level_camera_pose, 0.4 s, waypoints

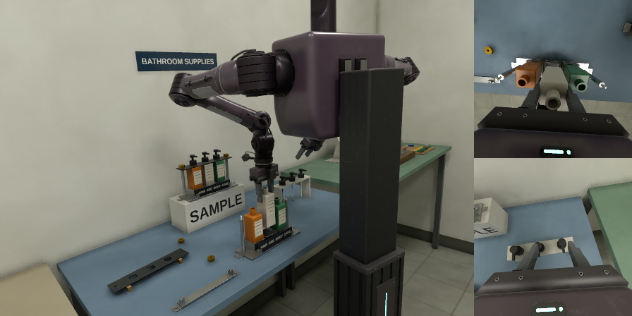R 299 344 1477, -40 77 51, 79 0 62, 60. L 80 408 1103, 0 100 0, 74 0 67, 49. Base. Camera 589, -1 22 98, 100 7 0
R575586619460577551579500562060 L520602526500600500574500567049 B500500500

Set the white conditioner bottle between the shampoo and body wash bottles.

L520605526500600500574500567044
